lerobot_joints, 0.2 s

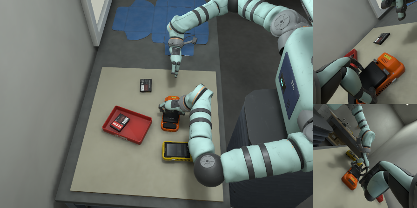R joints 48 69 -44 100 147 -61 -53, 466 -180 105, 4 39 -92, 7 92 40, 0, tips 18 37 67, 14 40 105, 5 37 62. L joints 79 31 -80 107 61 -93 124, 476 -34 37, 3 -11 -99, -99 9 -4, 36, tips 14 -6 94, 13 -72 95, 5 -38 53. Torso joints 242. Base. Camera 465 593 981, 7 -58 -81, -100 -7 -3
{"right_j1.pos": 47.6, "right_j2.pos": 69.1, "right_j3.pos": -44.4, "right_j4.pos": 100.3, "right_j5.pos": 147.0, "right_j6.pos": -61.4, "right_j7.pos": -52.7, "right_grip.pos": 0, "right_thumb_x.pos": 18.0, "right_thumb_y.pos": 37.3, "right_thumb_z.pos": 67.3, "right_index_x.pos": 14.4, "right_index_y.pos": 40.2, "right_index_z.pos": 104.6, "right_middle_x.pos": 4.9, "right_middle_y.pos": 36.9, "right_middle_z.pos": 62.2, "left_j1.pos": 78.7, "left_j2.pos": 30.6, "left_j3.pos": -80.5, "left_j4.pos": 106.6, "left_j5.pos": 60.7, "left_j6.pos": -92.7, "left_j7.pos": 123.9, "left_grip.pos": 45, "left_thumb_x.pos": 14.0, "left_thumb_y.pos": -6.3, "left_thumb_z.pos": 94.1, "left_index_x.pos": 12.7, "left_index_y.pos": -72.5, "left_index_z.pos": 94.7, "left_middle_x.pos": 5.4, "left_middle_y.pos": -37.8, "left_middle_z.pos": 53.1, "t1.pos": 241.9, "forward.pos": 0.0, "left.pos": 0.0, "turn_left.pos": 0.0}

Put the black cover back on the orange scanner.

{"right_j1.pos": 47.8, "right_j2.pos": 69.1, "right_j3.pos": -44.5, "right_j4.pos": 100.3, "right_j5.pos": 146.9, "right_j6.pos": -61.4, "right_j7.pos": -52.6, "right_grip.pos": 0, "right_thumb_x.pos": 18.0, "right_thumb_y.pos": 37.2, "right_thumb_z.pos": 67.2, "right_index_x.pos": 14.5, "right_index_y.pos": 39.8, "right_index_z.pos": 104.5, "right_middle_x.pos": 4.9, "right_middle_y.pos": 36.9, "right_middle_z.pos": 62.1, "left_j1.pos": 78.9, "left_j2.pos": 30.5, "left_j3.pos": -81.0, "left_j4.pos": 106.4, "left_j5.pos": 61.2, "left_j6.pos": -93.9, "left_j7.pos": 123.8, "left_grip.pos": 26, "left_thumb_x.pos": 14.0, "left_thumb_y.pos": -17.3, "left_thumb_z.pos": 93.1, "left_index_x.pos": 13.7, "left_index_y.pos": -61.5, "left_index_z.pos": 92.7, "left_middle_x.pos": 5.4, "left_middle_y.pos": -37.9, "left_middle_z.pos": 53.1, "t1.pos": 241.7, "forward.pos": 0.2, "left.pos": -0.1, "turn_left.pos": 0.0}
